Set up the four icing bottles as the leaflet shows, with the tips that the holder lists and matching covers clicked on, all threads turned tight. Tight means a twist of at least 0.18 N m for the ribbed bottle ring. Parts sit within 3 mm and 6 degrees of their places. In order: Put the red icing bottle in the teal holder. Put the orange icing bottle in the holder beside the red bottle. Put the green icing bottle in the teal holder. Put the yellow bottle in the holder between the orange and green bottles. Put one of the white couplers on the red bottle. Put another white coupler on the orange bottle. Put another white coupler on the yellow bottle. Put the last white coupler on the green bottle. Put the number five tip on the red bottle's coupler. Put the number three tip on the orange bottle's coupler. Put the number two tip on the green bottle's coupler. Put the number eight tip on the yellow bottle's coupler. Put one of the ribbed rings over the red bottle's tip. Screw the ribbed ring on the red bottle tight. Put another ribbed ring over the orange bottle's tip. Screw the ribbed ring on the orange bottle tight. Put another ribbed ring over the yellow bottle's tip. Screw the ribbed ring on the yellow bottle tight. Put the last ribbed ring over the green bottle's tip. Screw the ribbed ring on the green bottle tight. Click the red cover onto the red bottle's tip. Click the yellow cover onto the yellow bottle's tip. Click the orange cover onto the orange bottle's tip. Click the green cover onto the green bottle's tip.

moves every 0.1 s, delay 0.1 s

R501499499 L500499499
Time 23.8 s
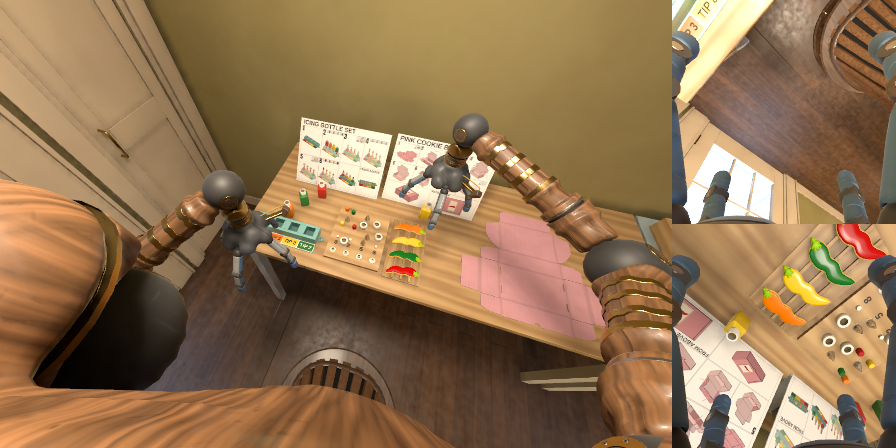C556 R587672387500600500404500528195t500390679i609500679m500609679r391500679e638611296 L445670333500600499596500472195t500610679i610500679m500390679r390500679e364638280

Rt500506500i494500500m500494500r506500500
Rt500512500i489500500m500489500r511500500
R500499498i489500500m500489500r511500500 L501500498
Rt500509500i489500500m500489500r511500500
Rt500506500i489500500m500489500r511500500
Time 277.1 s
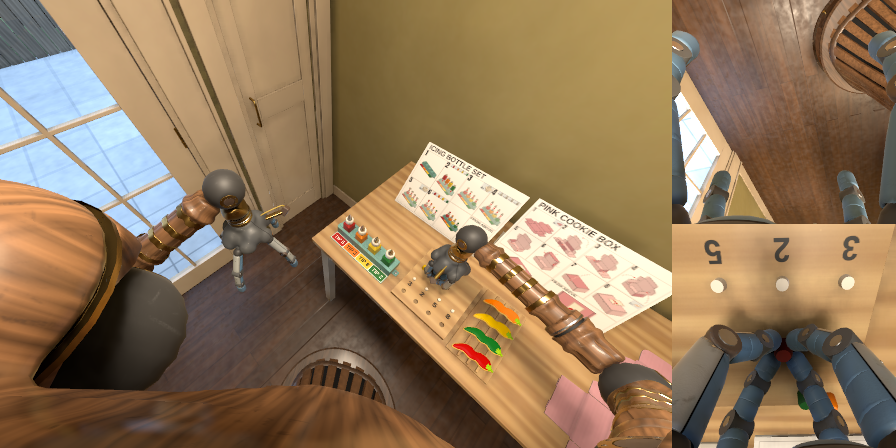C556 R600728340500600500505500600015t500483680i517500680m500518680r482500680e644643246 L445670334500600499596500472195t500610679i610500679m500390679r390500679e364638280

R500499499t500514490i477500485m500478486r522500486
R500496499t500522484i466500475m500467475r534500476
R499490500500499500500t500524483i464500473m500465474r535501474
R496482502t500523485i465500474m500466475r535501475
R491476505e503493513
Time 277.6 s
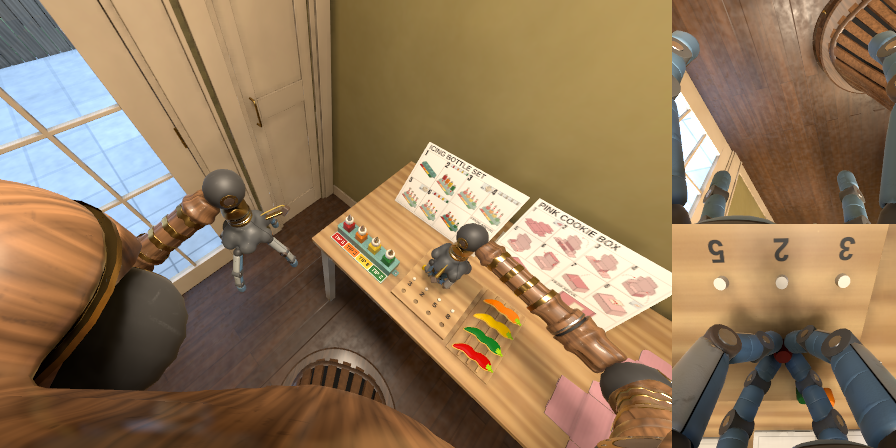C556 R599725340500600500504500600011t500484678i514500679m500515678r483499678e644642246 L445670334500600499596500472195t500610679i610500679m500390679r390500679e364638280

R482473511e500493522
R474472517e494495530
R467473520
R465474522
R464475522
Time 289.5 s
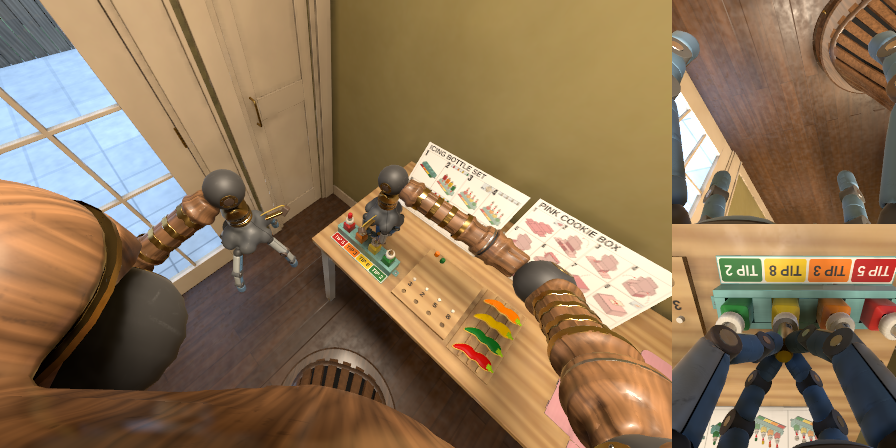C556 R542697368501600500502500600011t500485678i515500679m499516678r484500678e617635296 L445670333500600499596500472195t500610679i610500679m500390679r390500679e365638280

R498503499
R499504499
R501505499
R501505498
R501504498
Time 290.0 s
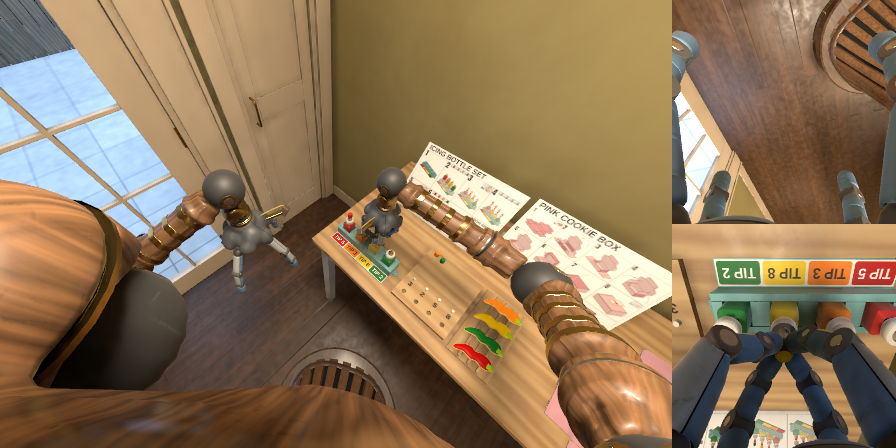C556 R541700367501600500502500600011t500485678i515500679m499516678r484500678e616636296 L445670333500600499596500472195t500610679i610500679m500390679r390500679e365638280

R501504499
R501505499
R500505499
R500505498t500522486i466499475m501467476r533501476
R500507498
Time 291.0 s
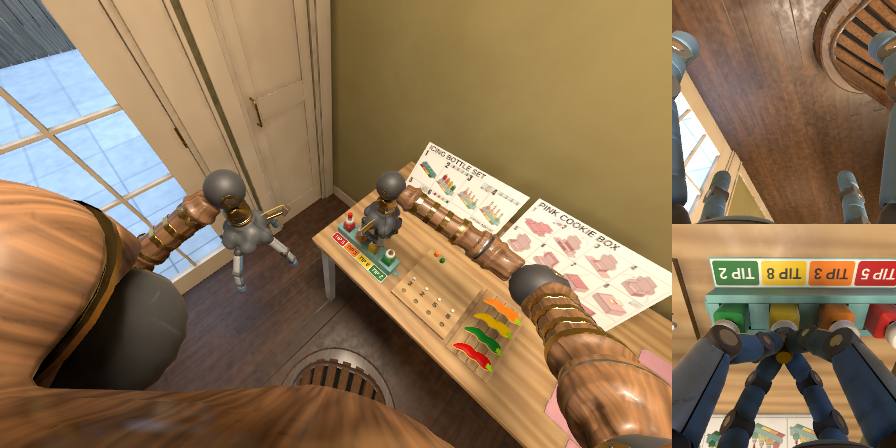C556 R541703369501600501502499600011t500485678i515500678m500516678r484500678e616638296 L445670334500600499596500472195t500610679i610500679m500390679r390500679e365638281

hold
R501500499
hold
L501499499
R500501498
hold
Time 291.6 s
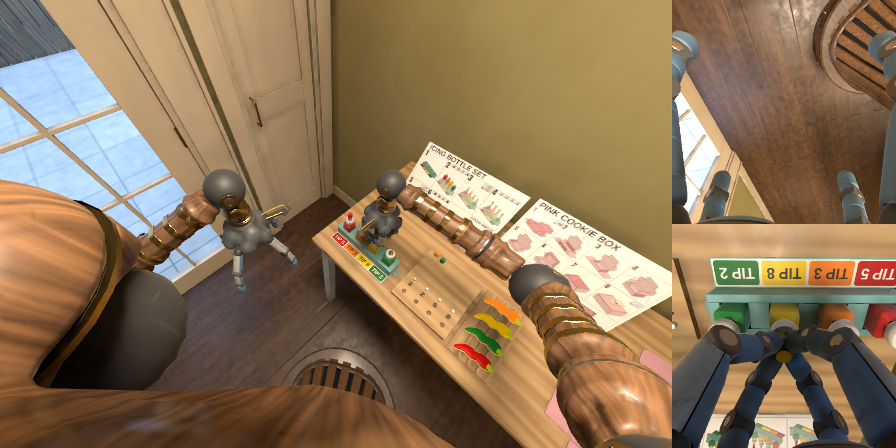C556 R541702368501600500502500600011t500485678i515499678m500516678r484500678e615637295 L445670333500600499596500472195t500610679i610500679m500390679r390500679e365638280

hold
R501499499
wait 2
Rt500523484i466501475m500467476r533500476
R500500498t500514491i478501486m500479487r521500487
R500501498t500502499i496500498m500496498r504500498
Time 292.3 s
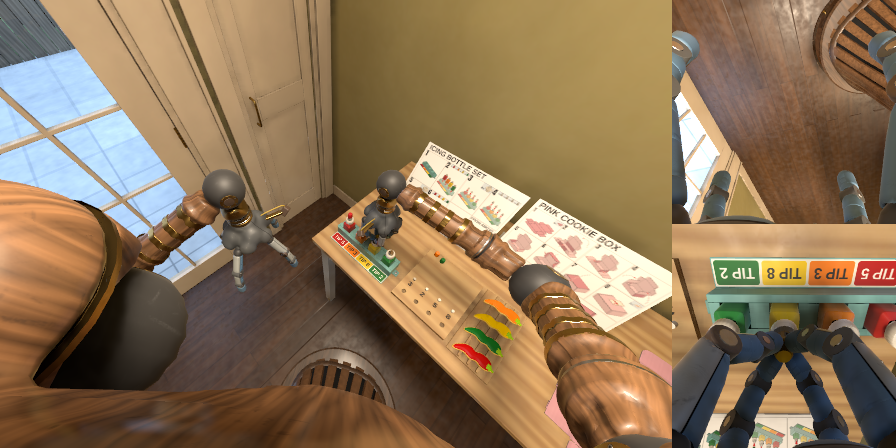C556 R541702368501600500502500600011t500485678i515500678m500516678r484500678e615637295 L445670333500600499596500472195t500610679i610500679m500390679r390500679e365638280

R500502498t500499500i501500500m500501500r499500500
Rt500498500i501500500m500501500r499500500
R500502498500501500500t500498500i502500500m500501500r499500500
Rt500498500i502500500m500502500r498500500
Rt500495500i507500499m500505499r495500499
Ri506500500m500506500r494500500
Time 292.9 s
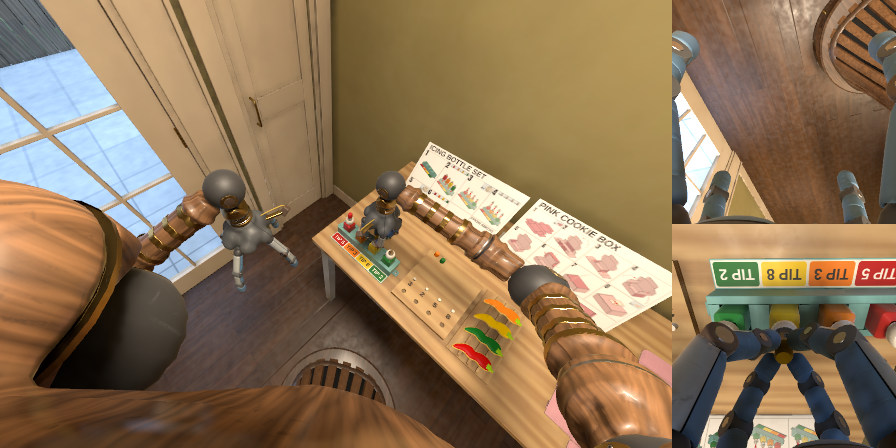C556 R541702367501600500503500600018t500481678i518500679m500519679r481500679e615638295 L445670333500600499596500472195t500610679i610500679m500390679r390500679e365638280

R501497498m500504500
R501493498m500502501r498500501
R503489499500499500500
R507483499
R515481498t500499501
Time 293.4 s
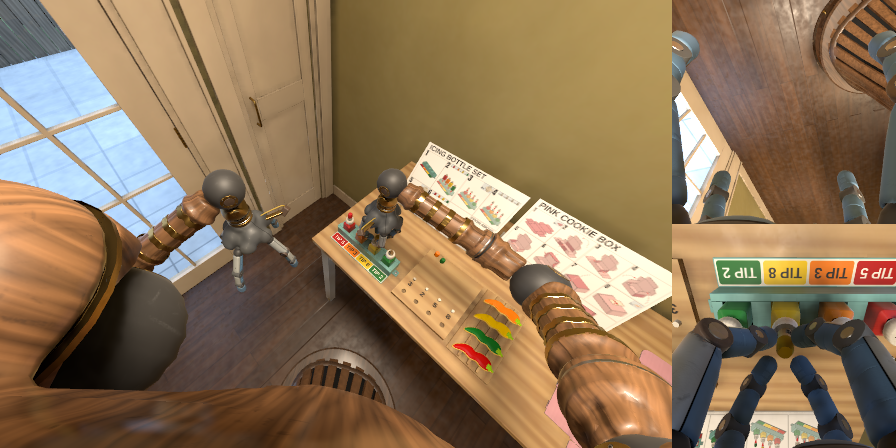C556 R542699367501600500502500600027t500477678i524500679m500524679r476500679e616637295 L445670333500600499596500472195t500610679i610500679m500390679r390500679e365638280

R527485497500501500500
R537492497500502500500e521496487
R545501497500505500500e523498482
R547509496500506501500e521502477
R546515496500507501500e517505476
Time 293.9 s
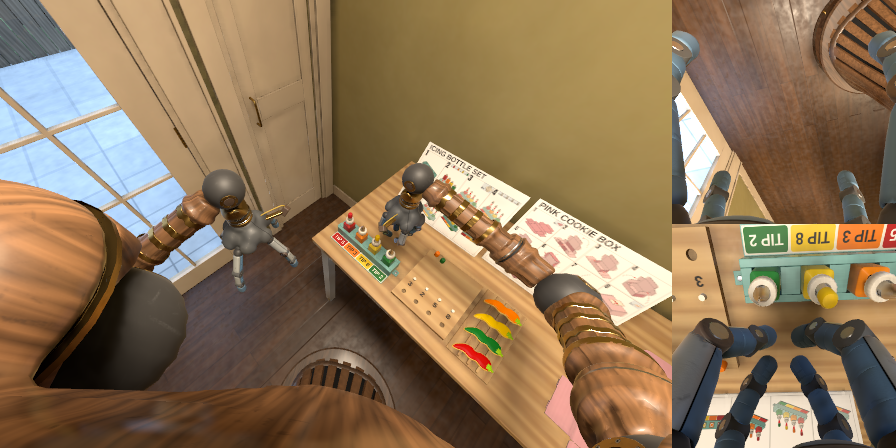C556 R560695367501600501507499600028t500476679i524500679m500524679r476500679e626635288 L445670333500600499596500472195t500610679i610500679m500390679r390500679e365638280

R545519496500507500500e514506477
R544522496500507499500e512506479
R544523496500507500500e510505480
R543523496500507500500e509505480
R543522496500507500500e508504482
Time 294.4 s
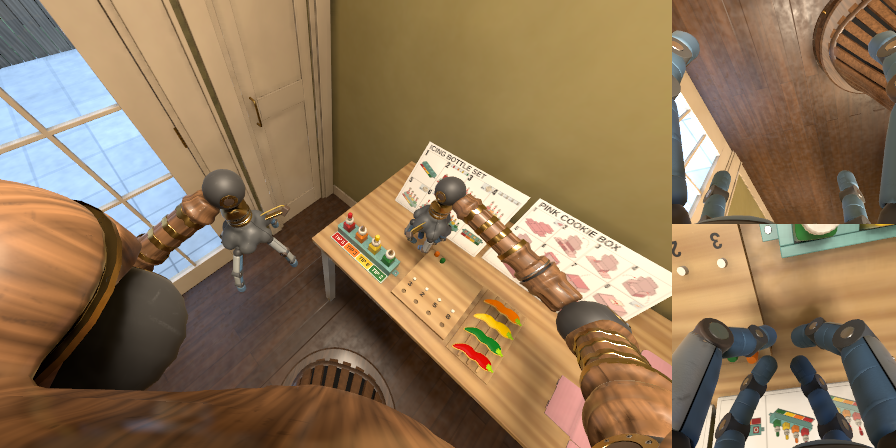C556 R585707365500600500521500598028t500476679i524500679m500524679r476500679e634639274 L445670333500600499596500472195t500610679i610500679m500390679r390500679e365638280

R542521496500507500500
R537521497500505500500
R528521498500503499500
R518518498
R508513498
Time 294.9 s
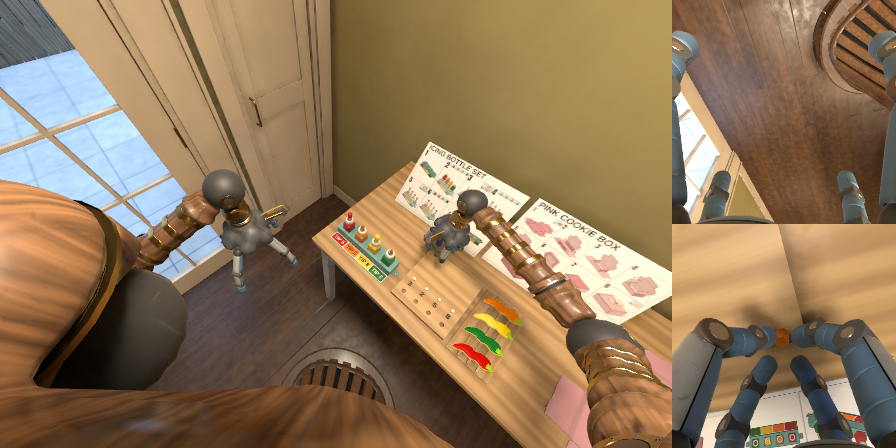C556 R604719364500600500530501595028t500476679i524500679m500524679r476500679e637641266 L445670333500600499596500472195t500610679i610500679m500390679r390500679e364638280

R502508499
R501503499
hold
hold
hold
R500501499
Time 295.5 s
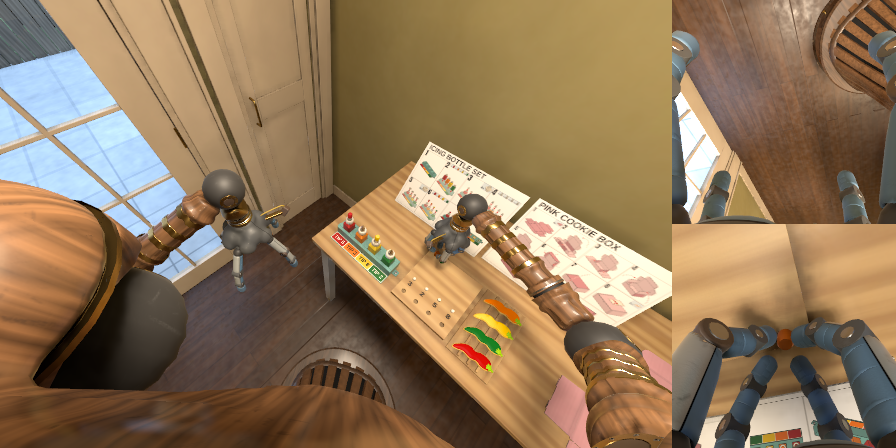C556 R605722364500600500530500596028t500476679i524500679m500524679r476500679e636642265 L445670333500600499596500472195t500610679i610500679m500390679r390500679e364638280

R500504500
R500508500e499500503
R499511500e498501502
R500509499501500500500e497502501
R500505499
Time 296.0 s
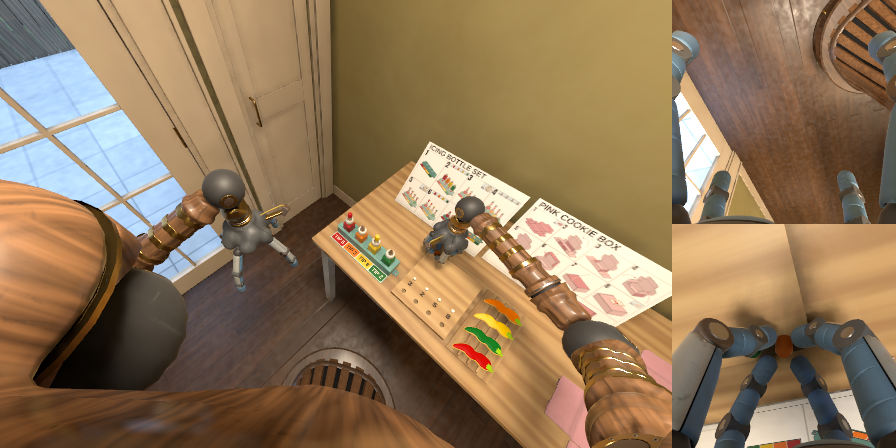C556 R605727365500600500530500596028t500476679i524500679m500524679r476500679e636643265 L445669333500600499596500472195t500610679i610500679m500390679r390500679e364638280

R500502499
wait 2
Rt500503500i497500500m500497500r503500500
Rt500506500i495500500m500495500r505500500
Rm500495500r505500500
Rt500506500i495500500m500495500r506500500
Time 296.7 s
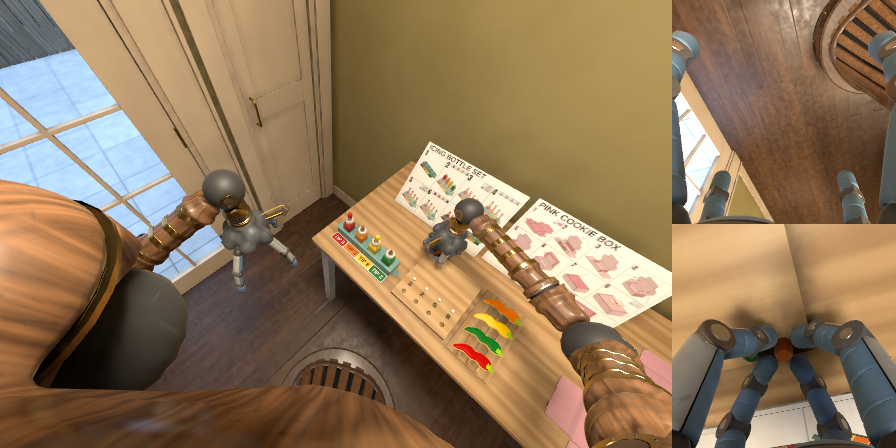C556 R605728365500600501530499596023t500479679i522500679m500522679r478500679e635643265 L445670333500600499596500472195t500610679i610500679m500390679r390500679e364638280

R500499499500501500500t500506500i495500500m500495500r506500500
Rt500504500i495500500m500497500r506500500
Rt500502499i498500499m500497499r503500499
Rt500511493i486500491m500484490r515500490
R500496499t500520487i473500482m500471481r528500481
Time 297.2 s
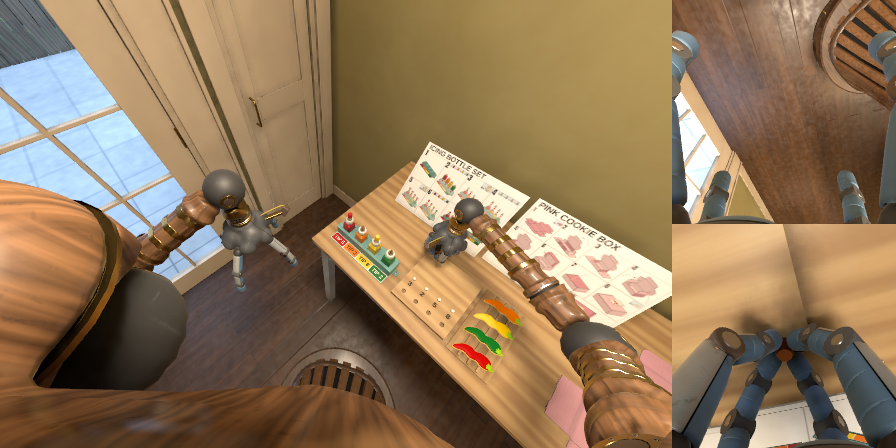C556 R605727365500600501530499595015t500483680i518500680m500519680r483500681e635643265 L445670333500600499596500472195t500610679i610500679m500390679r390500679e364638280

R499491499500499501500t500526482i465500474m500464473r536500473
R495483500t500525484i467500476m501465475r535500475
R489476501t500522486i470499480m501468478r532501478
R478473504500498499500t500517490i477498486m502474484r525501484
R468474507500497499500t500518489i476498484m502473482r527501482e496491521
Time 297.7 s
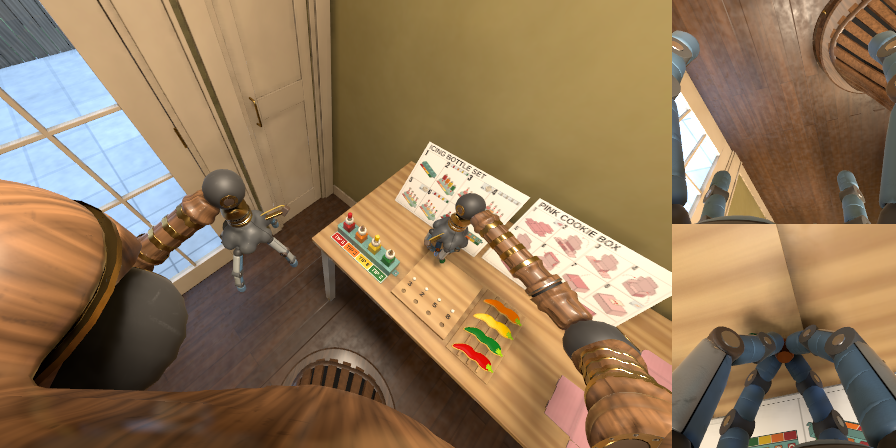C556 R602721365499600501530500595011t500486678i515501678m499517679r484499679e636642266 L445670333500600499596500472195t500610679i610500679m500390679r390500679e364638280

R461476508500496500500t500520487i472498481m502470479r530501479e493491525
R457478508499495501500t500520488i474498483m502471481r529502481e489493526
R456479509500494501500t500517490i477498486m502475484r525502484e487494528
R457478509500494500500e486492528
R457478508500494500500e484491529
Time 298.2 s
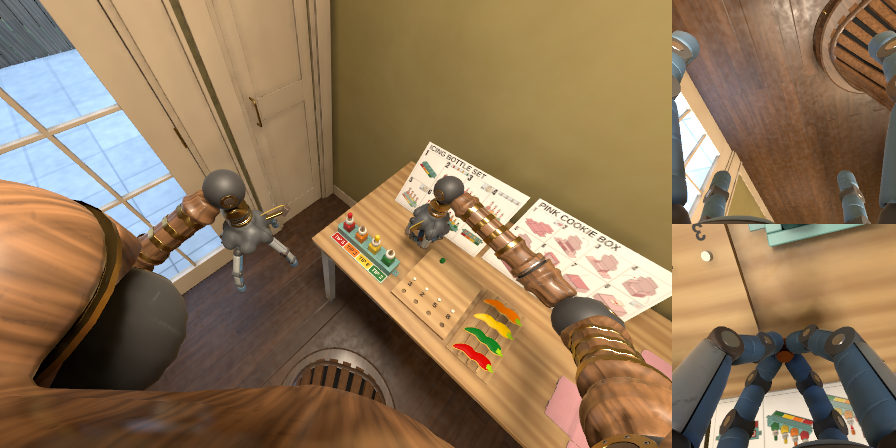C556 R581708370500600500521500598012t500485679i516501678m499517679r484500679e632638278 L445670333500600499596500472195t500610679i610500679m500390679r390500679e365638280

R457479508500494500500e482491528
R457479508500494501500e481491529
R457479508500494501500e480490529
R456484509500494500500t500518488i475498484m502473482r527502482e476491529
R455488509500495500500t500517489i477498485m502475484r525502484e473491528
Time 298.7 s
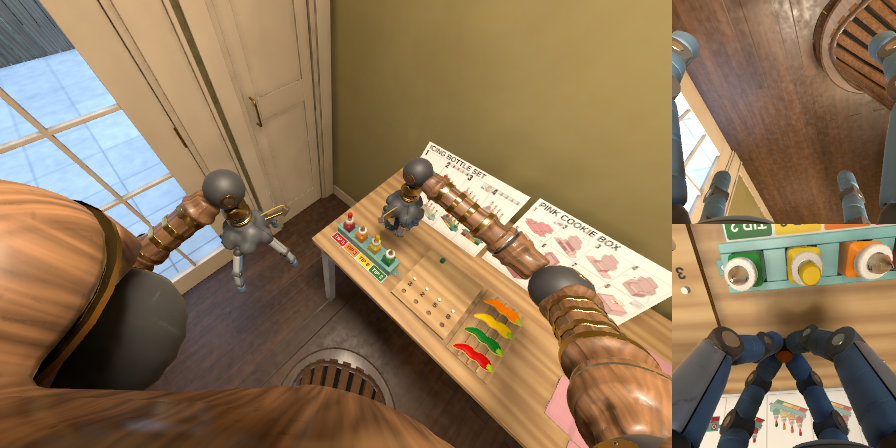C556 R556696375500600500510500600012t500485679i516500678m499517679r484500679e622633294 L445669333500600499596500472195t500610679i610500679m500390679r390500679e365638280

R455493508500496501500e472492525
R458497508501496501500t500517490e472494522
R466503506t500520488i474498483m502471481r528502481e475497517
R475507504t500518489i475498484m502473482r527502482
R486508502t500517490i477498486m502474484r525502484
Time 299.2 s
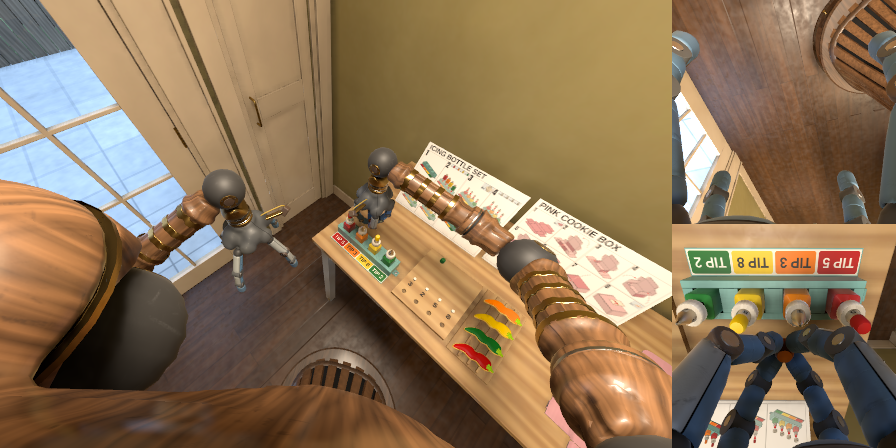C556 R533693380500600499502501600012t500485678i516500678m499517679r484500679e607629307 L445670333500600499596500472195t500610679i610500679m500390679r390500679e365638280

R495508500m502475484
hold
R501501498i477498485
hold
hold
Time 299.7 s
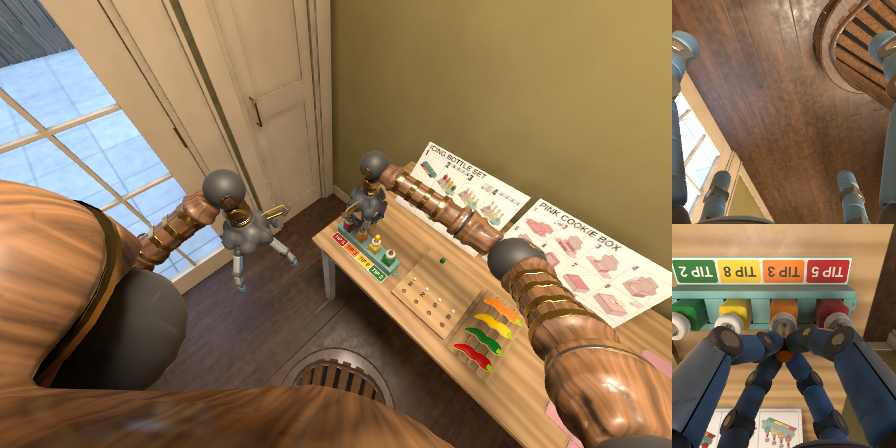C556 R529697381500600500502500600012t500485679i516500678m500517679r484500679e604630308 L445669333500600499596500472195t500610679i610500679m500390679r390500679e365638280

hold
R500500498
R500502498
R501504498
R501504498
R501504498
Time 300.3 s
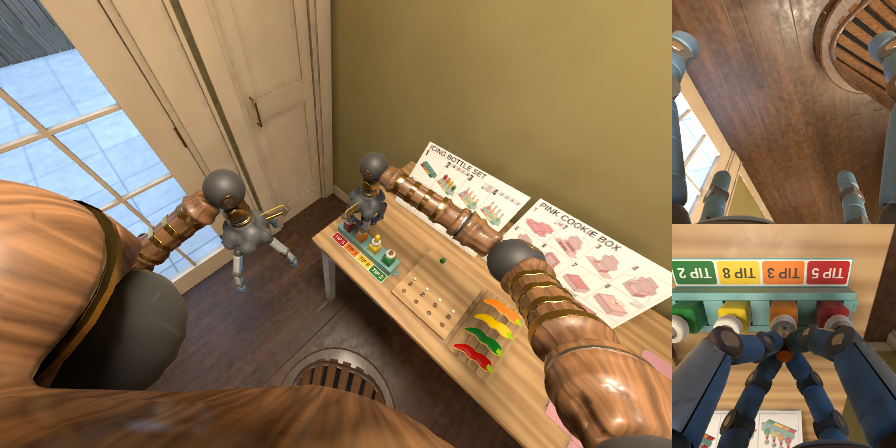C556 R529698380500600500502500600012t500485679i516500678m500517679r484500679e604631307 L445669333500600499596500472195t500610679i610500679m500390679r390500679e365638280

R500505499
R500505499
R501505498
R501505498
R501504499
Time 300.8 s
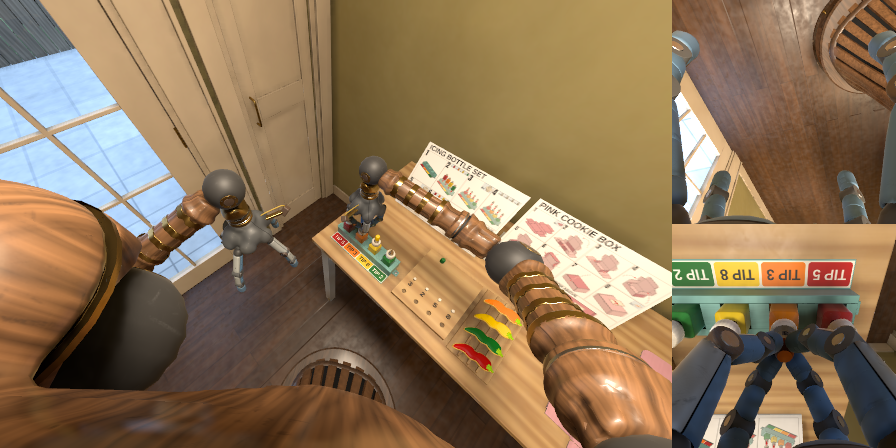C556 R529701380500600500502500600012t500485679i516500678m500517679r484500679e603632306 L445669333500600499596500472195t500610679i610500679m500390679r390500679e365638280

R501506499t500520488i474498483m502471481r528502481
R501508499t500522486i471498480m501468478r531502478
R501510499t500524484i468498477m501466475r534502475
R501512499i467500476m500466476r534500476
hold
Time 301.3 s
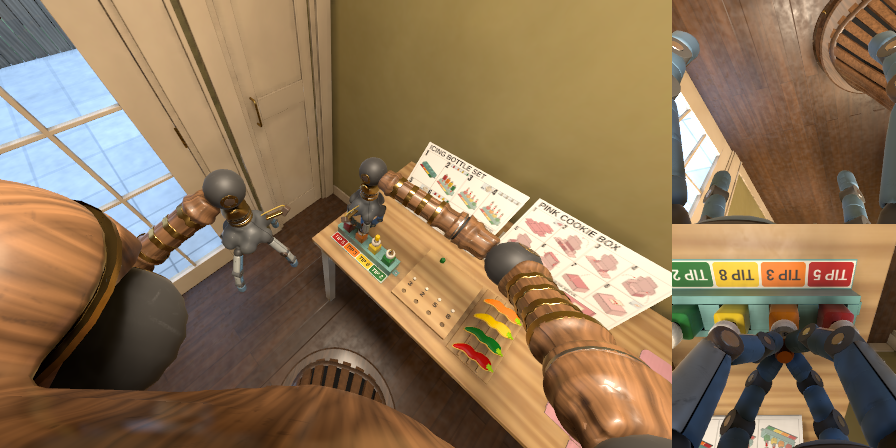C556 R529702381499600501502499600011t500485678i516499678m500516678r485500678e603633307 L445670334500600499596500472195t500610679i610500679m500390679r390500679e365638281

hold
R501507498t500513493i482500490m500482490r518500490
R501503498t500499500i500499500m501500500r500501500
R501503499i501499500m501501500r499500500
Rt500498500i501499500m501501500
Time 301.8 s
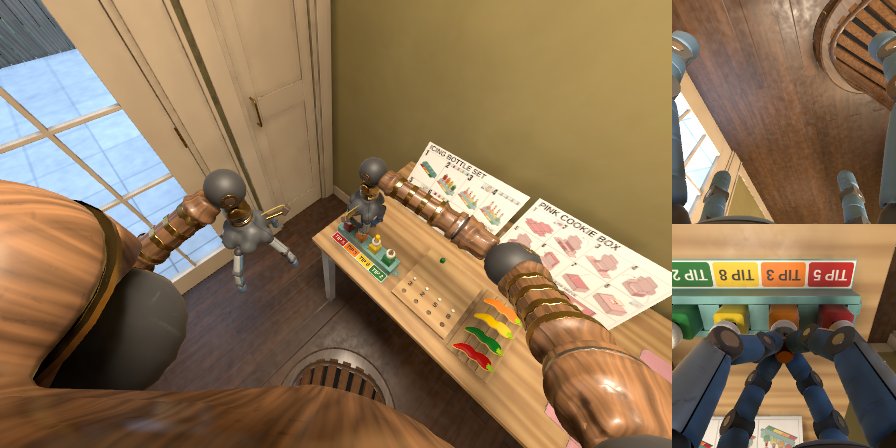C556 R529702381499600500502500600013t500484679i516500678m499517678r484500678e603633307 L445670334500600499596500472195t500610679i610500679m500390679r390500679e365638281

Rt500499499i501500499m500502499r499501499
R500501498500501500500t500498499i502500499m500502499r498501499
Rt500494500i506500500m500506500r494501500
R501498498t500493501i507501501m500506501r493500501
R501494498500499500500t500496500i505501501m500504501r495500501e501494504
